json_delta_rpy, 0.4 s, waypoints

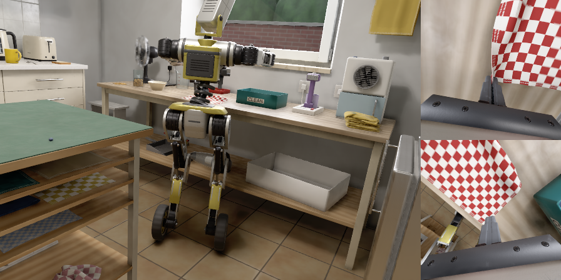R 397 -43 886, 0 0 -100, 60 -80 0, 0. L 613 153 803, -1 -3 -100, -92 40 0, 2. Base. Camera -1658 -289 1121, 95 13 -28, 16 -98 8

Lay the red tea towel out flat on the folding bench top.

{"right": {"position": {"x": -0.9, "y": -0.1, "z": -0.7}}, "left": {"position": {"x": -1.8, "y": 1.0, "z": -2.1}, "rotation": {"roll": 0.2, "pitch": 0.2, "yaw": -0.1}, "grip": 0.15}, "base": {"forward": -0.1, "left": -0.1, "turn_left": 0.0}}
